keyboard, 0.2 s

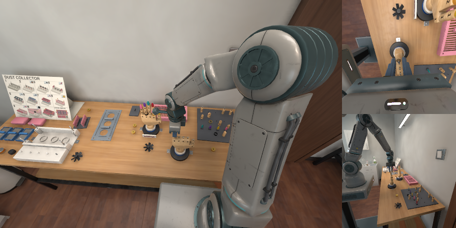R 20 583 391, 0 100 0, 8 0 100, 17. Base. Camera 784, 0 75 66, 100 0 0

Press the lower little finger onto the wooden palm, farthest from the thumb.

-
